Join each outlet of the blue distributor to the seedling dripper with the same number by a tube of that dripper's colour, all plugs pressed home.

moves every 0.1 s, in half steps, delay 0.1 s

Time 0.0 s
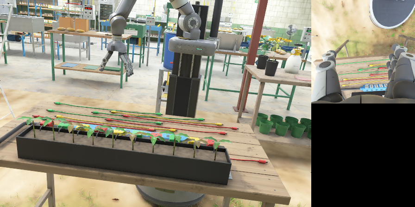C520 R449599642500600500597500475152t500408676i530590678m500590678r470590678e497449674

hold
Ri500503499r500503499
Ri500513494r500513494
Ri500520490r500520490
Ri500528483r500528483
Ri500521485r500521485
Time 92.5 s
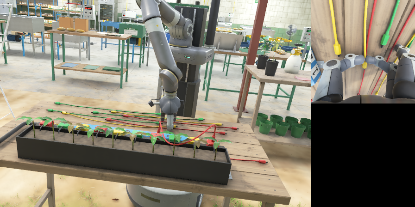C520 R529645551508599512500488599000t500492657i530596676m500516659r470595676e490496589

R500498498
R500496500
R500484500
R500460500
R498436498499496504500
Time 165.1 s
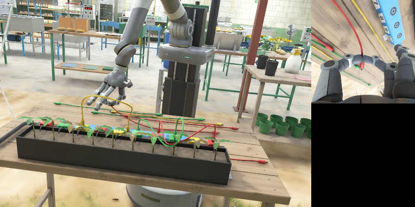C520 R454622558478597490427477436000t500486658i530595676m500507660r470601674e503469600

R493486493498536502500
R493484491496536501500
R494484489496536501500
R492486488494536501500
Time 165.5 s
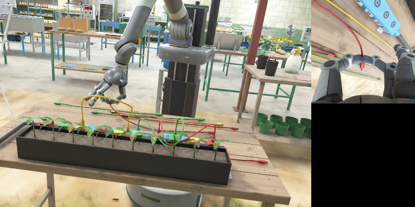C520 R452619556475597494412475460000t500486658i530595676m500507660r470601674e509469597

R490486488494536501500
R488486488494536501500e514502490
R489486484492536501500
R487488484487536502500
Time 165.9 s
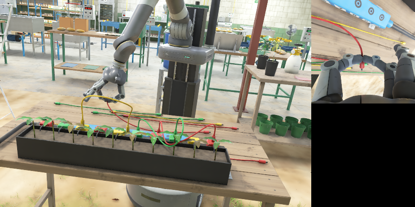C520 R450616553473596496405473487000t500486658i530595676m500507660r470601674e512470595

R487488482486534502500
R483486479486532502500
R482488477482532501500
R480490472477530502500
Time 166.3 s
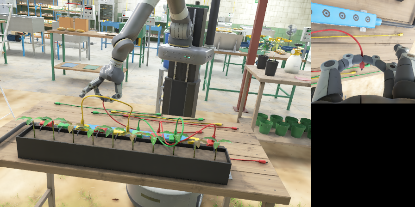C520 R446614548471595492405472515000t500486658i530595676m500507660r470601674e514470594

R477488470475526504500
R477490470473522505500
R475492467468518507500t500508495i500499500m500488492
R477492470466514506500t500507496m500489493
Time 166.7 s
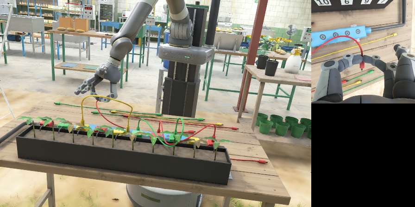C520 R441611541465591478411475538000t500486658i530595676m500507660r470601674e512470595

R476492472464510508500t500508496m500488493
R478496474464508510500t500509495m500487492
R482498477464506510500i500501500m500486491
R484502477464502510500
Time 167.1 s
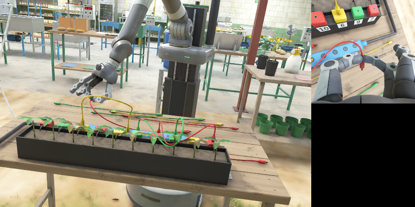C520 R436610534457580458415480550000t500486658i530594676m500507661r470601674e500470601

R485504479461500512500e428526530
R487506482461498512500
R491510482463498512500
R491510484461498512500
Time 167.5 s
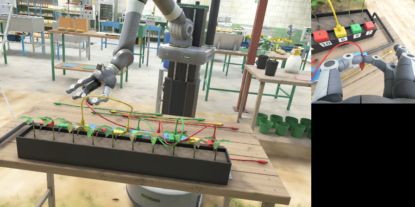C520 R433611530451562439417487554000t500486658i530595676m500507661r470601674e486477606

R494514487461498512500
R494518487463496512500
R494522487463496514500
R494530487463498514500
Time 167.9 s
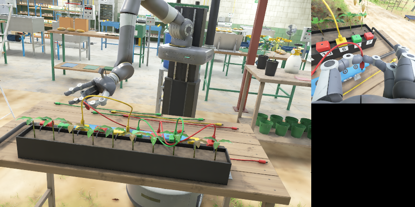C520 R431613526447538424417495555000t500486658i530595676m500507661r470601674e473492608

R496538487466498510500
R498546489476498508500
R499548492487500504500
R503532494t500508495m500487492e496546489
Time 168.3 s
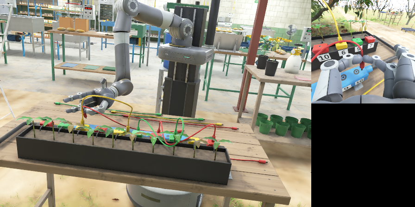C520 R430622524446522419417500556000t500486658i530595676m500507661r470601674e464513608

R502514498t500506497i500499500m500491495r500506496e501514494
R500502498t500505498m500493496
hold
hold
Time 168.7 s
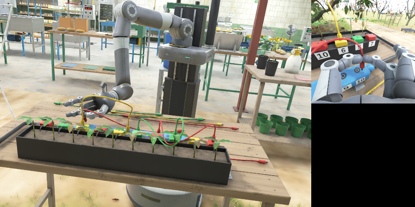C520 R430624523446521419417500556000t500486659i530594677m500508661r470602674e464515607

Rt500505497
R502500500
R510502491
R515506482
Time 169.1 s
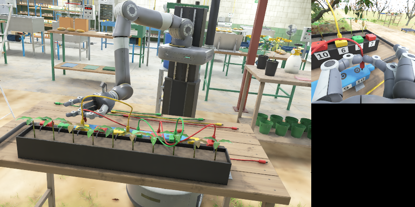C520 R431624523446521419417500556000t500486659i530594676m500508661r470602674e465515607

R515508482
R508510491
R500510498
R496510497
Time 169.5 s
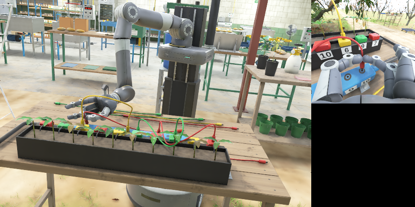C520 R433626520446521419417500556000t500486659i530594676m500508661r470602674e465517605

R497510495
R497510495
R498510498
R500510500
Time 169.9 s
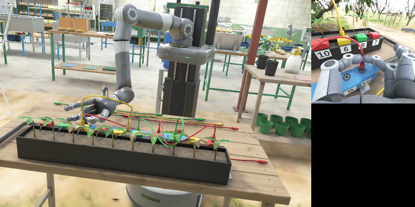C520 R432628519446521419417500556000t500486659i530594676m500508661r470602674e465519605

R505510509i500501500m500491495
R509510518t500506496m500490494
R512512522t500507496m500489493
R512514524t500508495m500487492
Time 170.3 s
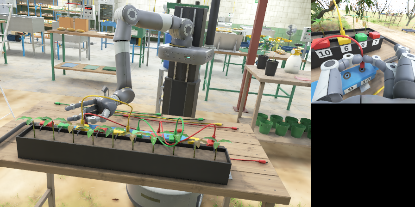C520 R433628521446520419417500555000t500486659i530595676m500508661r470602674e465519606

R509512518t500509495m500485491
Rt500510494m500484490
hold
hold
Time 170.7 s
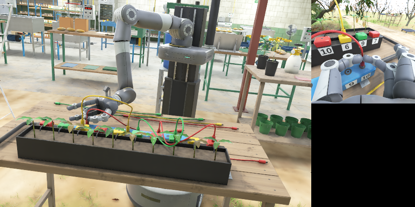C520 R434628522446520418417500555000t500486659i530595676m500508662r470602674e464520606

hold
R503522509
R504532513
R506540515e501526494
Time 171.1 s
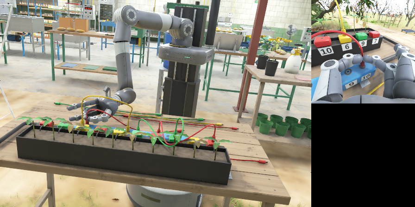C520 R435629522446519418417500555000t500486659i530595676m500508662r470602674e464521606

R503548517
R504544513
R502546511
R503548509
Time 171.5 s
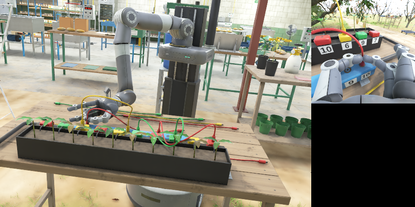C520 R434630523446517418416500555000t500486659i530595676m500508662r470602674e464523606

R501544506
R499532504
R500520502
R498512500
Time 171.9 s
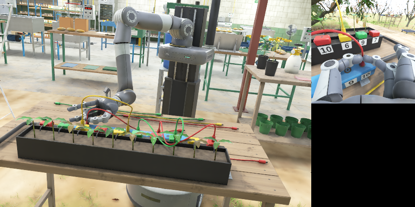C520 R434630523446520418417501555000t500486659i530595676m500508662r470602674e464521606

R498506498
R498504498
hold
hold
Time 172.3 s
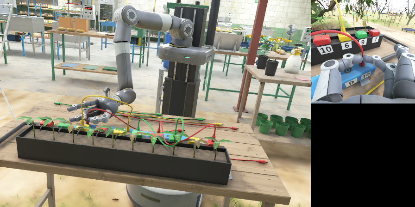C520 R434629523446521419417500555000t500486659i530595676m500508662r470602674e464520606

R500504500t500508495i500503499m500487491r500507495
R500502500t500501497i500514492m500497495r500508495
Rt500492500i500523486m500510497r500516489
R504500503t500489500i500520487m500514499r500522483
R515492521t500488500i500517487m500515500r500515488
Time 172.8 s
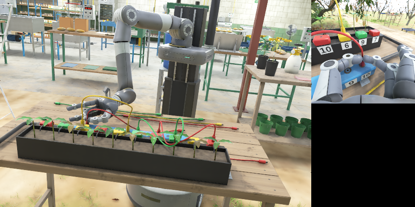C520 R434629523446521419417500556005t500484658i530612667m500512659r470612667e464520606

R522480540t500492500i500510492m500508501
R520466558502500498500t500497500r500505496
R519454566505502495500e495432530
R522450563513502486500t500501500e512404524
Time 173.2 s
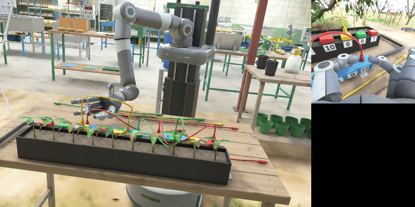C520 R439624533446523419417500556025t500474658i530625657m500523660r470622659e463511611

R529454554520504477500e531384520
R540468537525504474500e547388508
R550480519525504472500
R558488506525504470500
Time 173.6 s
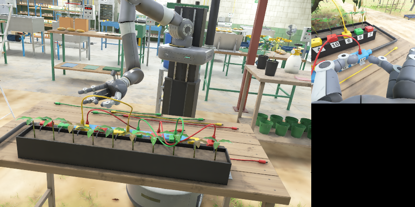C520 R446616543449543426419506559025t500475658i530625657m500523660r470625657e471488614

R565492501527504470500
R569494502527504472500
R571494500525504472500
R573494500525504470500
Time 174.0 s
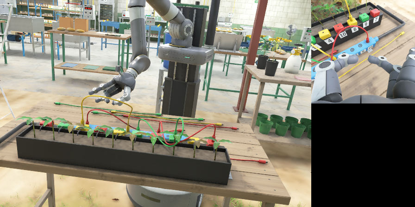C520 R460615544459566438423511563025t500475658i530625657m500523660r470625657e484472613

R573492500527504470500
R577492501527504470500
R577492499525506472500
R571492500522506475500
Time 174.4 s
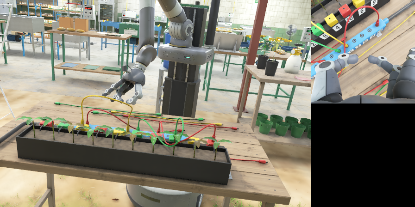C520 R477614545473584453428515568025t500475658i530625657m500523660r470625657e499462611

R565494501520506477500
R561494498519506481500
R559494498517506483500
R557494498515506484500
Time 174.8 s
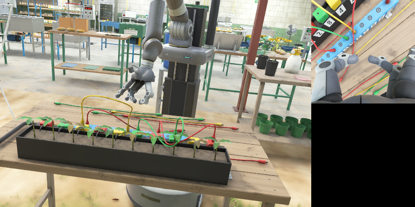C520 R492613545485593467434516574024t500475658i530625657m500523660r470625657e517458606

R553494499515506486500e581496475
R565494501519510485500e581500477
R581494502521514481500e580502481
R591494503523516482500e578506483
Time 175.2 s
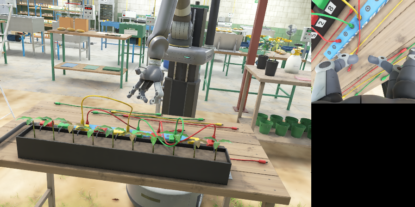C520 R506611546495598479442514580024t500475658i530625657m500523660r470625657e534457602

R595494502525520482500e572512482
R591502501525522482500
R583514502525524484500
R569528502525526486500
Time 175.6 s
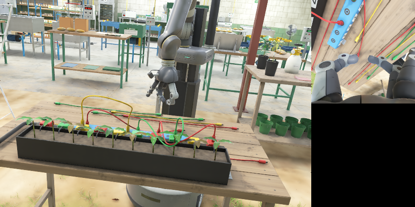C520 R526611547507600497457506590024t500475658i530625657m500523660r470625657e547461597

R555544501523526486500
R542562501519524485500
R528582501514518488500
R516584499509512493500
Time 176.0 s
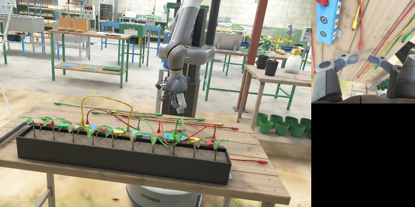C520 R538622547517598511475494597024t500475658i530625657m500523660r470625657e550474586

R506570499503506496500
R502544500
R500520502
hold
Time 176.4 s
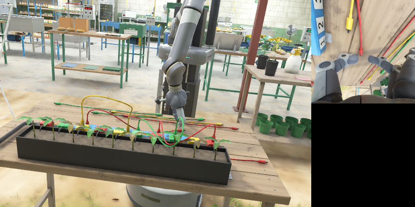C520 R539635547520597513478491597024t500475658i530625657m500523660r470625657e548482580

hold
hold
R498520502
R498538502
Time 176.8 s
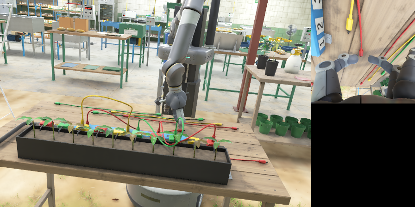C520 R539637548520597513478492597024t500475658i530625657m500523660r470625657e548483580

R498540500
R500532500
R500528502
R498524500
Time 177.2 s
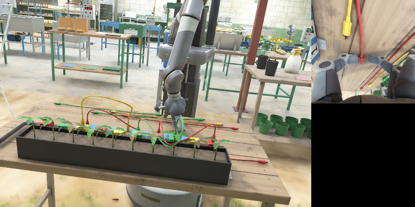C520 R539645548520597513478491597024t500475658i530625657m500523660r470625657e546489576

R498514498
hold
Rt500498502
hold
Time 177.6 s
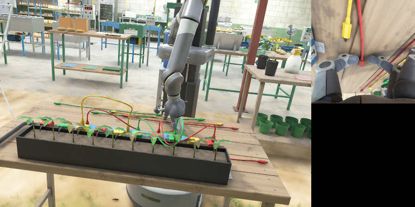C520 R539646547520597512478492597023t500477656i530625657m500523660r470625657e546490576

hold
Rt500503502m500495500
hold
Rt500503501m500495500
R499506504t500503501m500495500
Rm500495500
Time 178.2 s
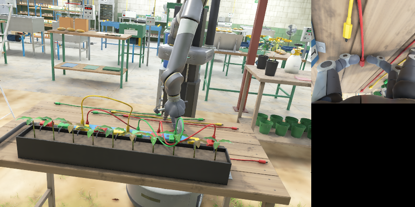C520 R539646547520597512478493597015t500479657i530625657m500518660r470625657e546490576

Rt500502501m500495500
Rt500503501m500495500
Rt500503501m500495500
Rt500503501m500495500
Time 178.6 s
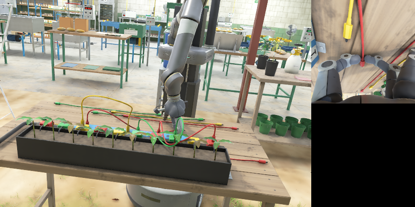C520 R539646547520597512478493597007t500482657i530625657m500512660r470625657e546490576

Rt500503501m500495500
Rt500501500i500499501m500496498r500498501
Rt500505498i500495504m500491495r500495505
Rt500508496i500492507m500486491r500493506
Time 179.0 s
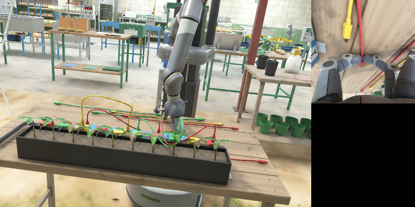C520 R539646547520597512478493597001t500484657i530625657m500509660r470623658e546490576

Rt500506497i500493506m500489493r500492506
R501502504t500504499i500492506m500493496r500492506
R501500504t500502500i500494505m500496498r500492506
R502486502i500497503r500494504
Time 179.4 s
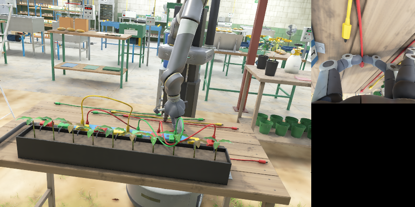C520 R539646547520597513478492597000t500485657i530618662m500508660r470614665e546490576

R502462500r500498501
R500432500498500500500t500503499i500500499m500495497
R498408500496496501500i500501499r500501499
R494400497493488507500i500501499r500498501
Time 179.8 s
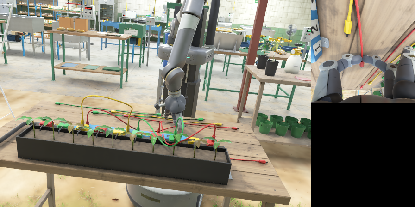C520 R539636547520597512478493597000t500484657i530614666m500508660r470611668e548479582

R487404494486480510500
R478416488482476511500
R467428482480474513500i500504497r500501500
R458442475479474515500i500505496r500502499
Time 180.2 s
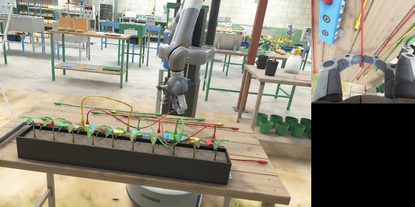C520 R535616545511599502464502593000t500485657i530612668m500508660r470609669e551464595

R447452467479476517500r500502499
R436464461477478518500i500505496r500502499
R425474455476480520500r500502499
R419482452476480520500
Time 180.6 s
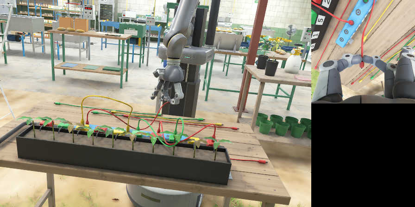C520 R522606537500599486446512584000t500485657i530614666m500508660r470612667e547458600

R417486449476484522500
R415490451474486524500
R419490452473488526500
R421490454475492526500
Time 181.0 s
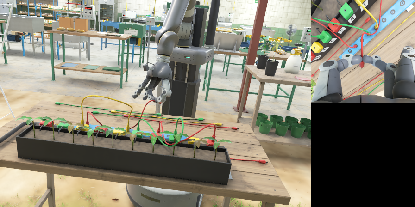C520 R504603526486594468434516573000t500485657i530615665m500508660r470613667e538459600

R427492455475494526500
R430492458475494528500
R432492460473494528500e460518485
R436492461473496528500e465524480
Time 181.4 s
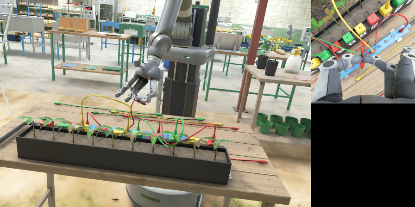C520 R487601516470582451427514567000t500485657i530615665m500508660r470613667e529461598

R438494461473496528500e470530477
R440494461475496528500e474536471
R441494464475496528500t500503499m500495498
R443494466473498528500i500502498m500494497r500499500
